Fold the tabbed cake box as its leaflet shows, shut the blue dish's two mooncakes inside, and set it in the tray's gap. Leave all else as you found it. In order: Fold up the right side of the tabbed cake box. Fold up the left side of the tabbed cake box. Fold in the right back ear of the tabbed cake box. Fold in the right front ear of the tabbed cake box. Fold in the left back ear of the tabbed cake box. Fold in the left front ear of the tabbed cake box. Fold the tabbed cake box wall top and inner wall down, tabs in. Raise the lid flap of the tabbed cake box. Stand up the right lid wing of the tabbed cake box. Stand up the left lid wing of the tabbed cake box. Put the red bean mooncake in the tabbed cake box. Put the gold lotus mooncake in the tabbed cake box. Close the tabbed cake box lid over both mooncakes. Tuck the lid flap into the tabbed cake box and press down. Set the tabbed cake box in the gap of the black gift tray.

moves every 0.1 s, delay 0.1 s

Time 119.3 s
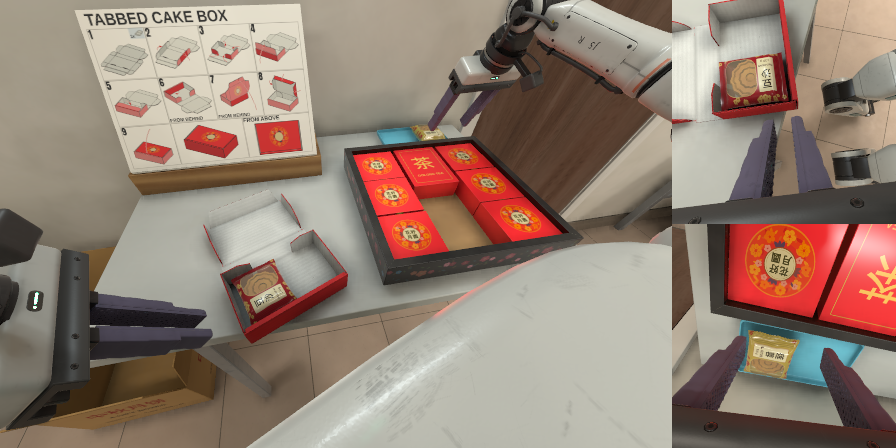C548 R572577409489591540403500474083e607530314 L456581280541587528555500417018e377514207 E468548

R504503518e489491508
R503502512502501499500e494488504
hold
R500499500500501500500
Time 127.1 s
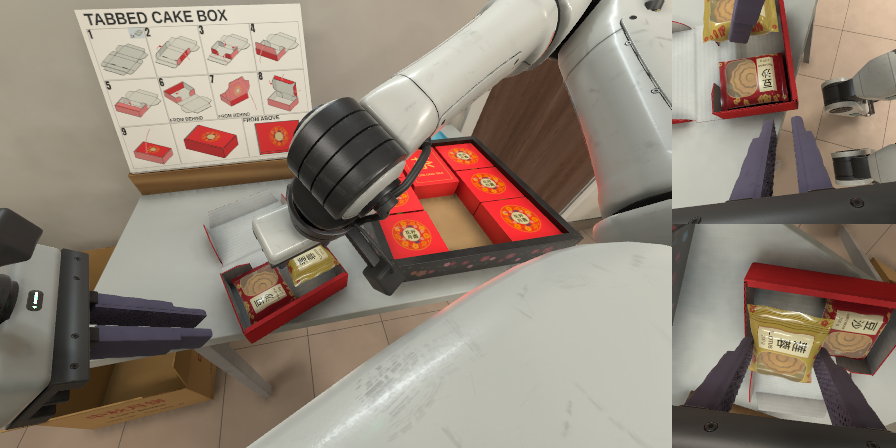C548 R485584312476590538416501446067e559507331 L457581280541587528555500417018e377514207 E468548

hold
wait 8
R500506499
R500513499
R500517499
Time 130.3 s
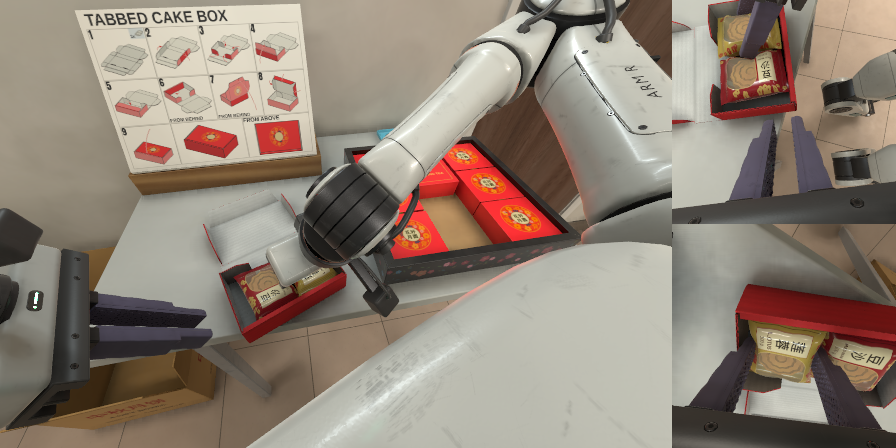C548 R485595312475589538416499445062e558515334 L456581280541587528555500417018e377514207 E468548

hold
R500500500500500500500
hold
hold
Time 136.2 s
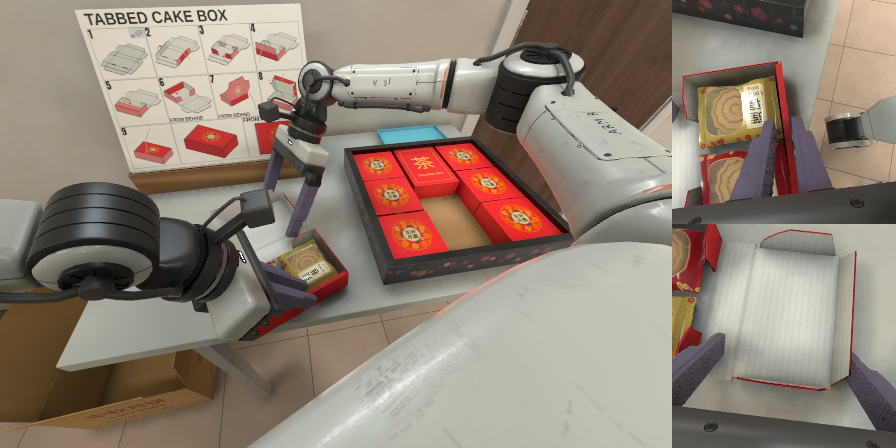C548 R467598345462587469446507584128e561531336 L487592296542587527554500416018e396510244 E468548

hold
L500500500500500500482
hold
hold
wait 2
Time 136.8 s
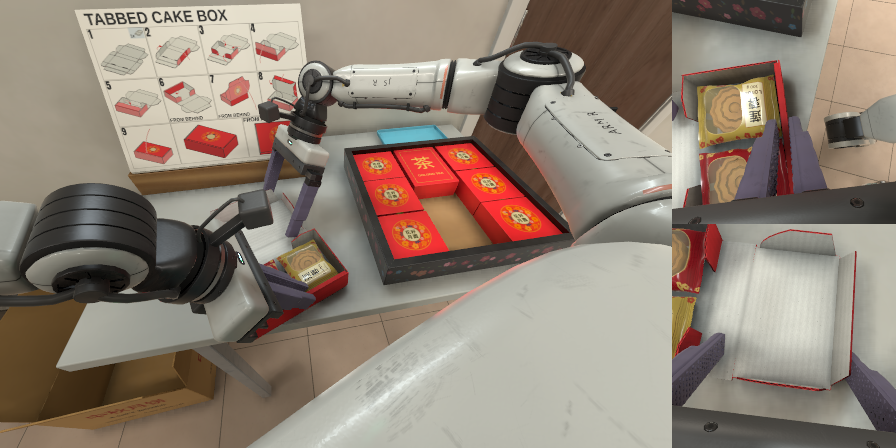C548 R467598345462587469446507584128e561531336 L487591296542587527554500416007e396510244 E468548

hold
hold
hold
L500500500500500500514
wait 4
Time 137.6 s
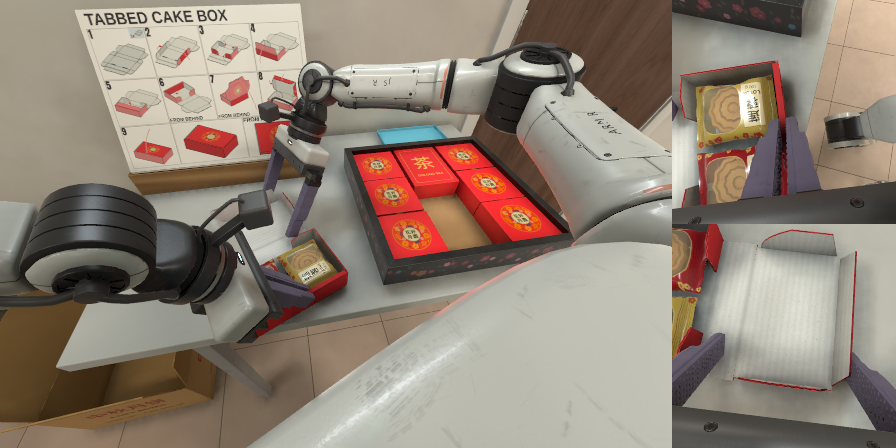C548 R467598345462587469446507584128e561531336 L487591296542587527554500416006e396510244 E468548

hold
L502501502
L505502505
L504503506
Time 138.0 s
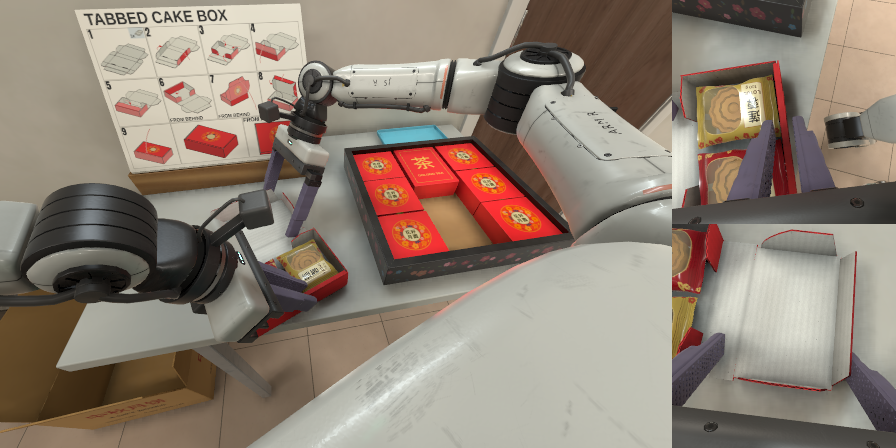C548 R467598345462587469446507584128e561531336 L488592296542587527554500416020e396510244 E468548

L500502506
L498500505
hold
L498499499
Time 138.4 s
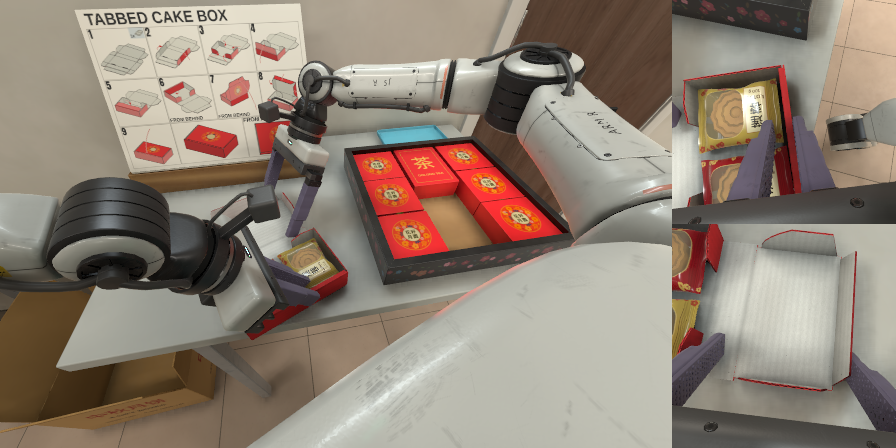C548 R467598345462587469446507584128e561531336 L488592298542587527554499416020e397511246 E468548

L497498493
L497498491500500500480
R500501499499500499500
hold
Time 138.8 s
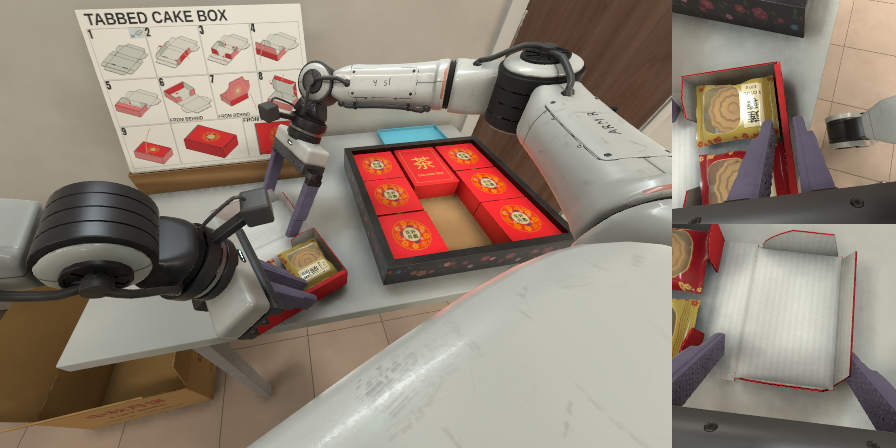C548 R467598345462587469446507584128e561531336 L487592296542586527554500416020e395510244 E468548

hold
hold
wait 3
R503501495
R505502492
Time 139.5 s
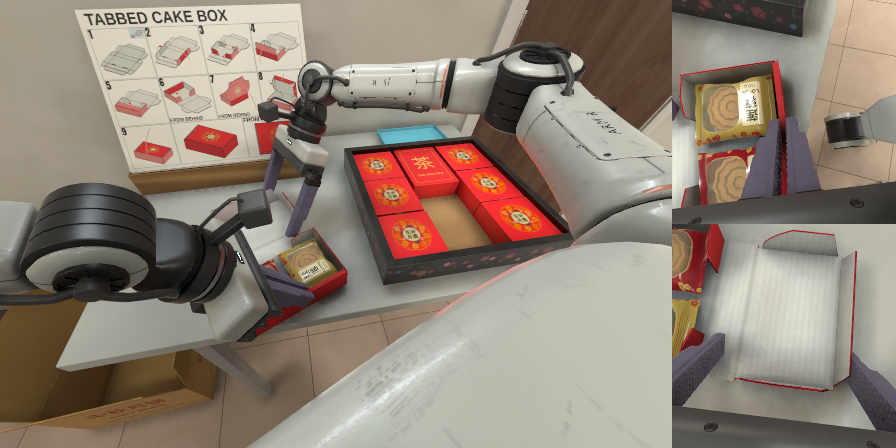C548 R467598345463587469446507584128e561531336 L487591296542586527554500416006e395510244 E468548

R504501493
R503500495
R502496496497499498500
R502490495495499497500 L498500503501499501500
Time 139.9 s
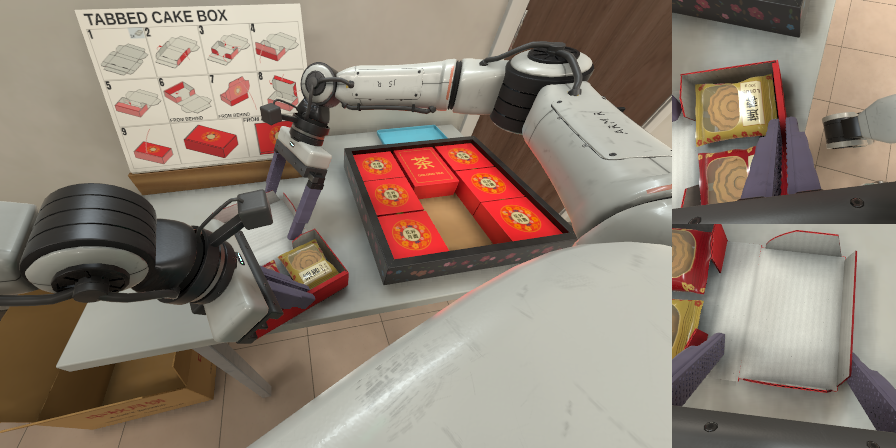C548 R468598343462587469447507584128e563531336 L488591295543586526554499416006e395510244 E468548

R501486495494499496500
R501483495493499496500
R501479494492499495500
R502477493492499495500
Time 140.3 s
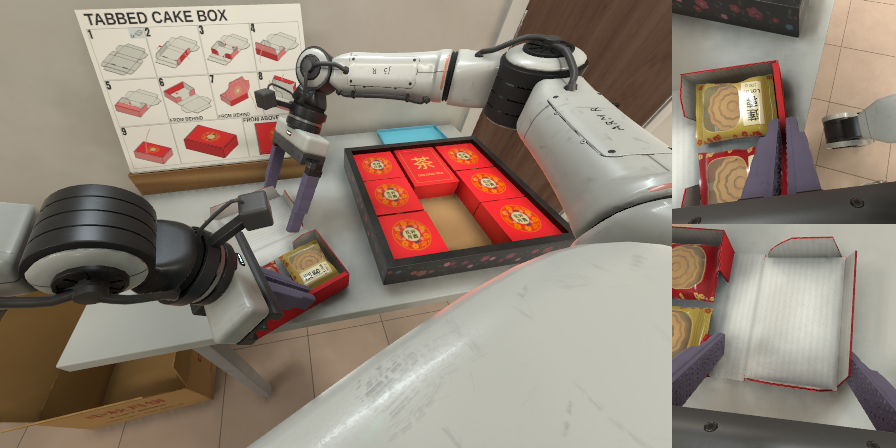C548 R469592343466587463447515584128e560529336 L488591295543586526553499416006e395510244 E468548

R503478491494499497500
R505478490496499498500
R506472487492499495500
R505471489488499493500
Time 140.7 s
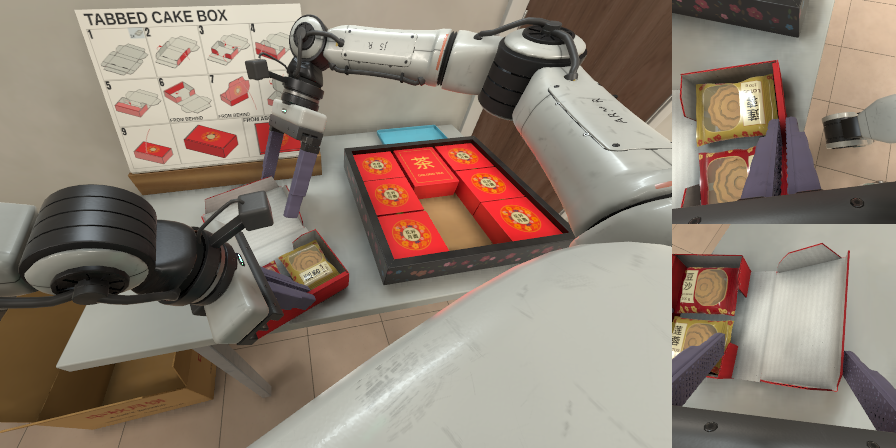C548 R470582341470585458448523582128e557525336 L488591295543586526554499416006e395510244 E468548

R497489503491499495500
R488510518496500498500
R487525519497500498500
R491531513497500498500
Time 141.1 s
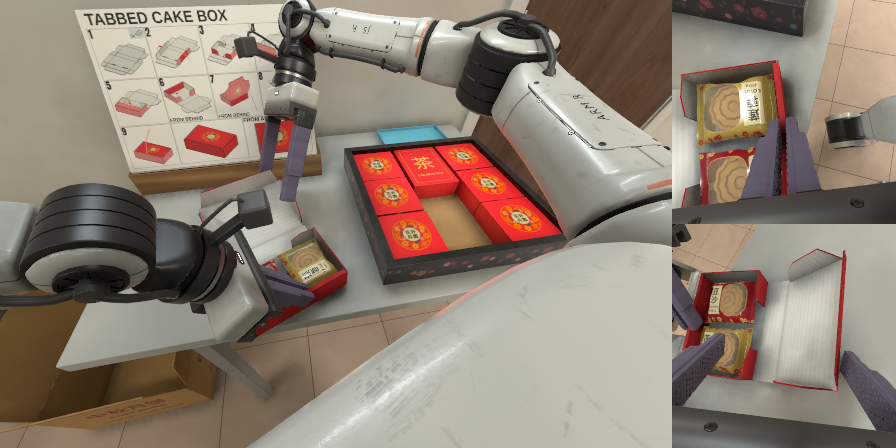C548 R469577342476582448450536579128e547525335 L487591296542587527554500416006e395510244 E468548

R496529506497500498500
R501523499497500498500
R505513493e506503501
R507503489499500499500e514496502
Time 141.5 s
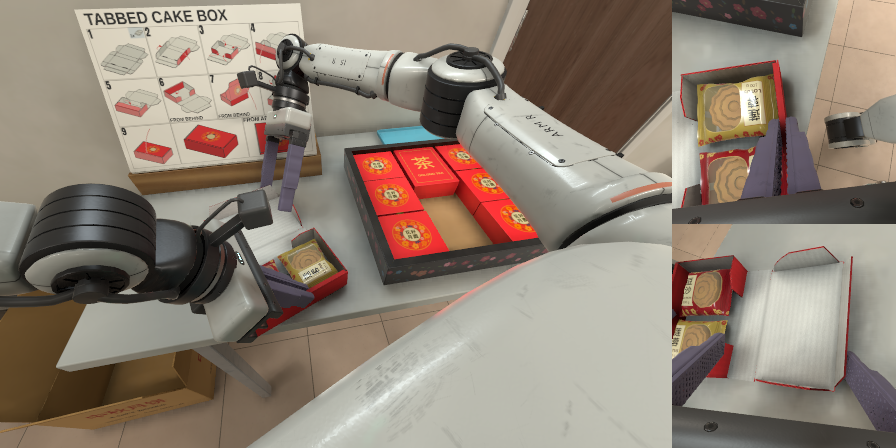C548 R467589346479580444451541577128e538532335 L487591296542586527554500416006e395510244 E468548

R507492489
R506484490
R506479488
R507477486
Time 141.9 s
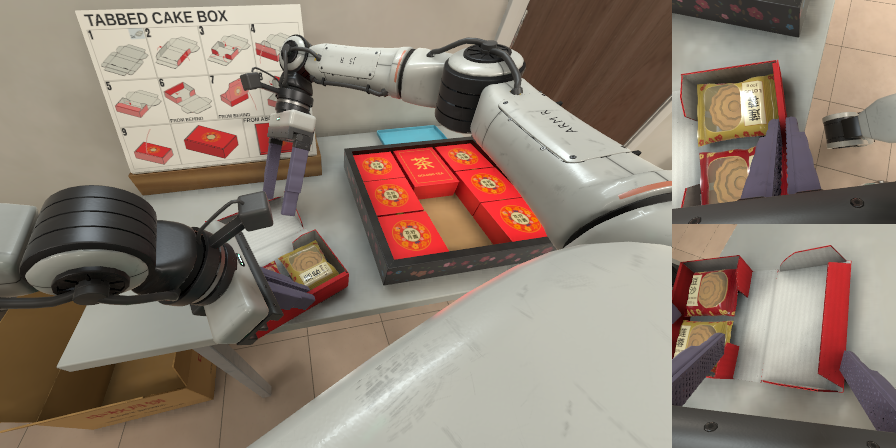C548 R469587343478580444451540577128e544530336 L487592295543586526553499415006e395510244 E468548

R509478484499500500500
R511483482501500501500
R514496479503500502500
R515507478504500503500
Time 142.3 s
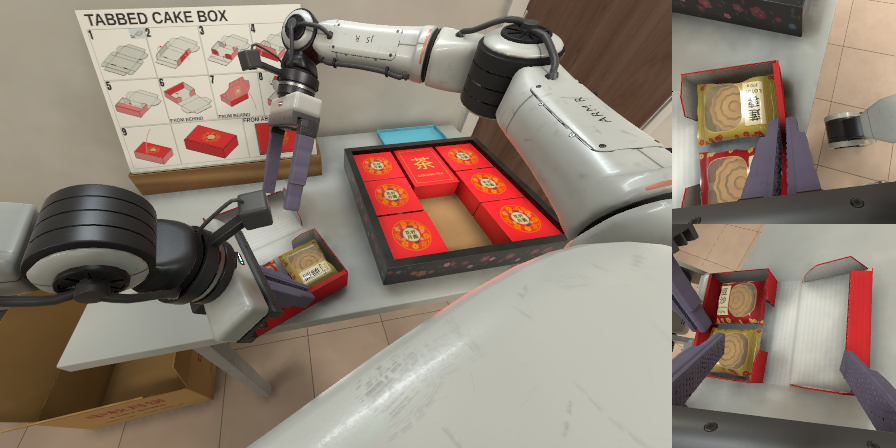C548 R473578336478581445451540578128e553525336 L487592296542586527554500416006e395510244 E468548

R510507485
hold
hold
R500500500
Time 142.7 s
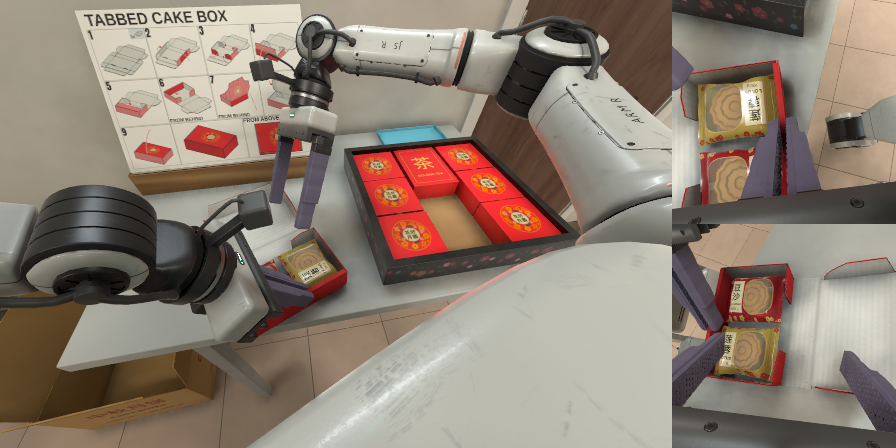C548 R477580330476582448450535579128e562525335 L487592296542586527554500416006e395510244 E468548

hold
R499499502
R493494511501499500500
R486489521502499501500
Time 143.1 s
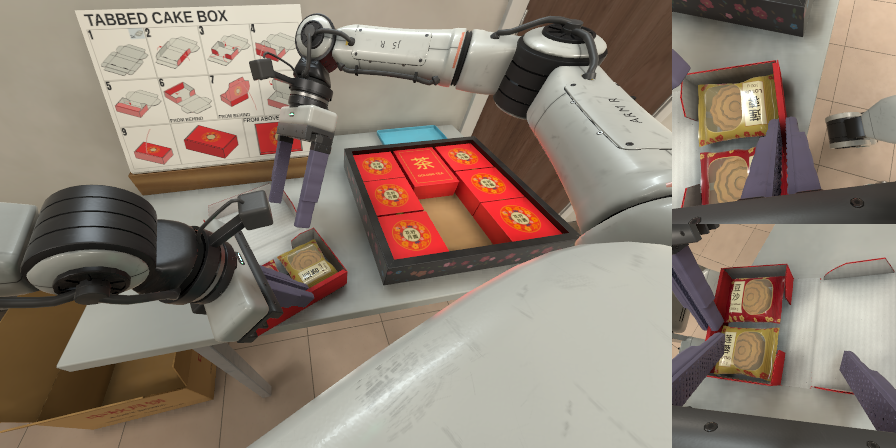C548 R476580331476582448450535579128e562525335 L487592296542586527554500416006e395510244 E468548

R482492527503500502500
R481499530504500502500e472498500
R481508529504500503500e474499499
R484515525504500503500e477505500
